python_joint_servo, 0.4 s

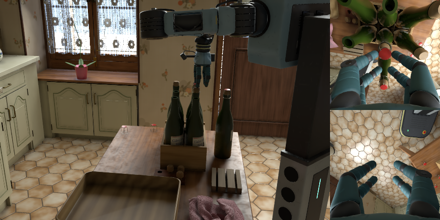R joints 109 110 -106 127 86 -95 -79, 308 -441 393, 0 0 -100, -10 99 0, 33, tips 19 -25 131, 19 25 131, -19 25 131, -19 -25 131. L joints 84 52 -97 134 -101 84 47, 329 140 336, 0 0 -100, 82 -57 0, 25, tips 18 20 131, 19 -21 131, -19 -14 129, -19 13 129. Torso joints 869. Base. Camera -685 1125 724, 74 -58 -34, -61 -79 1
right.servo_j([1.897, 1.920, -1.843, 2.211, 1.503, -1.661, -1.371])
right.gripper.move(0.033)
right.move_thumb(0.019, -0.025, 0.131)
right.move_index(0.019, 0.025, 0.131)
right.move_middle(-0.019, 0.025, 0.131)
right.move_ring(-0.019, -0.025, 0.131)
left.servo_j([1.471, 0.914, -1.698, 2.334, -1.757, 1.466, 0.827])
left.gripper.move(0.025)
left.move_thumb(0.018, 0.020, 0.131)
left.move_index(0.019, -0.021, 0.131)
left.move_middle(-0.019, -0.014, 0.129)
left.move_ring(-0.019, 0.013, 0.129)
torso.move(0.869)
base.move(0.000, 0.000, 0.000)

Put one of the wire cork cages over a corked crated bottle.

left.servo_j([1.447, 0.907, -1.719, 2.322, -1.796, 1.445, 0.828])
left.gripper.move(0.010)
left.move_thumb(0.018, 0.019, 0.131)
left.move_index(0.019, -0.019, 0.131)
